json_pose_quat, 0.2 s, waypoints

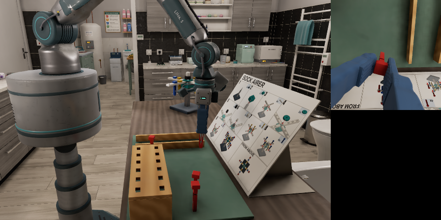R 419 -476 111, 0 1 -100, 63 78 0, 18. Base. Camera -20 -1060 413, 43 85 -31, 89 -46 -1
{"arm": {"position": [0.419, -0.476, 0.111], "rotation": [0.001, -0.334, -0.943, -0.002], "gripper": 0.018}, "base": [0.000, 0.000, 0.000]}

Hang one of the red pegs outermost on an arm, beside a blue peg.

{"arm": {"position": [0.425, -0.455, 0.120], "rotation": [0.002, -0.313, -0.950, -0.003], "gripper": 0.000}}
